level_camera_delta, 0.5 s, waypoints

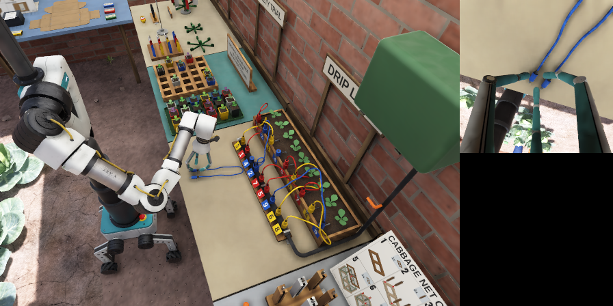R -172 1115 788, -24 97 -3, 11 0 -99, 34, tips 0 -23 199, 20 12 200, -20 12 199. Base. Camera 1156, -1 79 62, 100 1 0

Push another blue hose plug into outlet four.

R494531500500500500501t500499500i500500500m499500500 B500500500
